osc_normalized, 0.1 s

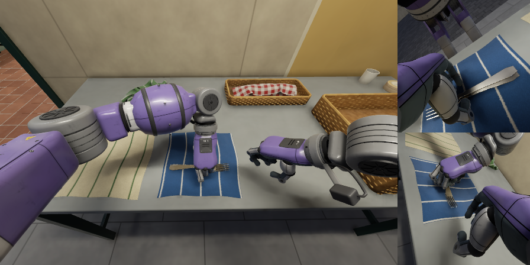R 372 -175 88, 0 0 -100, 70 71 0, 17, tips 17 24 107, 17 70 108, 6 43 74, -10 40 66. L 422 -6 11, 12 0 -99, 99 5 12, 17, tips 17 -25 107, 17 -70 108, 7 -44 74, -10 -40 66. Base. Head 0 49. Camera 179 0 460, 66 0 -75, 0 -100 0

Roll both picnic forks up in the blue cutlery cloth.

[0.000, 0.000, 0.000, 0.000, 0.000, 0.000, 0.64, 0.000, 0.000, 0.000, 0.000, 0.000, 0.000, 0.000, 0.000, 0.000, 0.000, 0.000, 0.000, 0.000, 0.000, 0.044, 0.000, 0.000, 0.000, 0.64, 0.000, 0.000, 0.000, 0.000, 0.000, 0.000, 0.000, 0.000, 0.000, 0.000, 0.000, 0.000, 0.000, 0.000, 0.000, 0.000, 0.000]
